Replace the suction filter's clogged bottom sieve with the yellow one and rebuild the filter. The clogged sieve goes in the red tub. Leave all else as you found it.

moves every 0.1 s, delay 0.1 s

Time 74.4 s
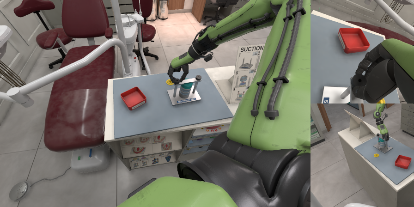C554 R529619373503599489401505512017t515531623i524564625m505561624r490541563e573523329

R500499497508461497500t502514496i498490498m501495499
R501500498505462497500t502510497i499492498m500496499r500500497
R501500499502464497500t502507498i499493498m500496498
R501501500499465498500t502506498m500497498r500501497
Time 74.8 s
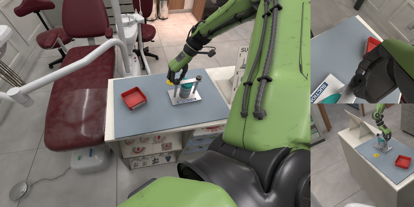C554 R530619372508599506414510450019t514530624i524565626m506563625r490541559e560521334

R502501501498466500500t502504499i499495499m500497499
R502501501497467503500t503503499m500498499
R503501502498469506500t503507498i498492498m500496498r500501499
R504501502498473508500t503510498i499491498m500494498
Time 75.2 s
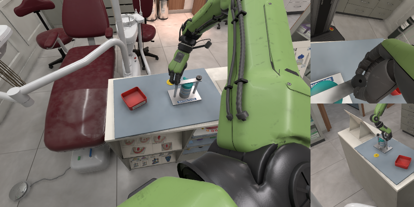C554 R530619373504600506444507417020t514529624i524565626m506563625r490541557e550524338

R503501502499484506500t503513497i499489497m500493497
Rt504516495i498487496m500491496r499501499
Rt504514496i498488496
Rt504511497i498491497m500493497
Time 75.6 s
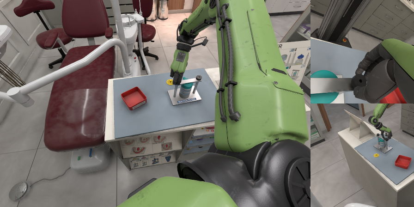C554 R530619373494600504467502406019t514530624i524565625m506563625r489543556e546528340

Rt503508498i499493498m500495498
Rt501503500i500498500m500498500
R502501501501503499500t500499500i500501500m500501500
R501501501501513495500t500498500i500502500m500502500
R500501500502523492500t500497500i500503500m500503500
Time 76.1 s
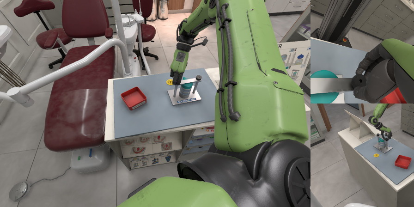C554 R530619373494600504466502406021t514530624i524566626m506564626r489543556e546528340

R500500500503530492500t500496500i500504500m500504500
R500500500503534495500t501494500i500505500m500506499r501498504
R500499499503534498500i500503500m501506499r501497506
R499499499502534501500r501498508
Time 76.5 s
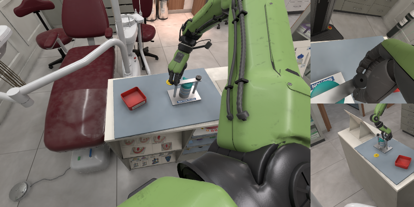C554 R530619373508599507427511433032t514524624i524571626m506571625r490542558e556522336

R499499500500535502500m500501500
R500500501497537502500r500500504
R501500502493540503500
R501500502490541503500
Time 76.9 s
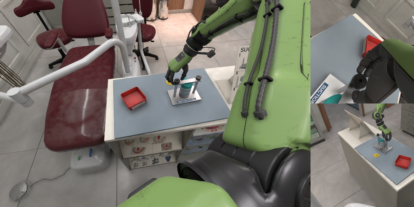C554 R529619373509600502404509474035t515522624i524572626m506573625r490540564e566521332

R500500502488537504500r500500501
R500500502489531504500
R500500502493518502500
R500499500497506501500
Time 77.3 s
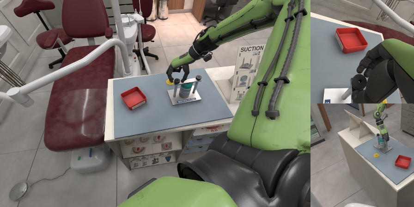C554 R529619373498598482405504531035t515522624i524572626m506573625r490540566e576524328

hold
R500500500
Rt500503501i500495500m500497501
Ri500494500m500496501
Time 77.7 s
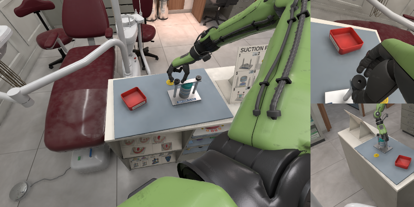C554 R530619373497598480406504533034t515522624i524571626m506572625r490540566e577524328

Rt500504500i500494499m500495500
R499500500501499500500t500505500i500496500m500494500
Rt501505499i499497499m500497499
R500500500500499500500t502520494i498490497m500491496r500500498
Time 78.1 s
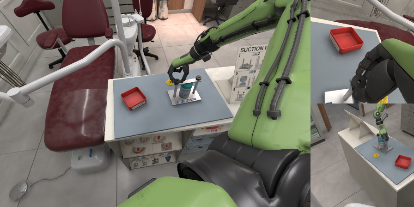C554 R529620373498598481405504532023t515527624i524565625m506566626r490540566e577524328

R500500500500498499500t504534486i497482494m500485493r500500497
R499500500501498499500t505536484i497480493m500484493
R499499500502496500500t504534485i497479493m499487495r500500497
R499499498505487499500t503529488i498483494m499491496r500500497
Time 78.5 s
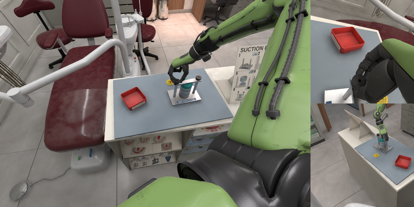C554 R530620373499598483404504529017t515530624i523564625m506561624r490540563e576524328

R499499498509477497500t503524491i499486495m499493497
R499500497511467496500t502516495i500489497m500496498r500500497
R499500497511462496500t502508498i499493498m501500500
R500500498508461497500t502505499i499494499r500501497
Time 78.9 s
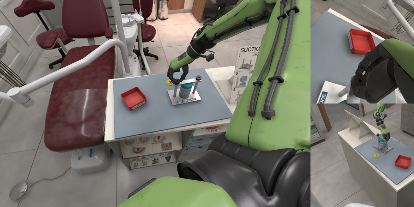C554 R530619373507600497401507491018t514530624i524564625m505563624r490540560e572522330

R500500499505462497500t502503499i499496499m500501500
R501501499502464498500m500499499
R501501500499465498500t502506499i499493498m500498499r499501499
R502501501497465500500t502510498i499491498m500496499
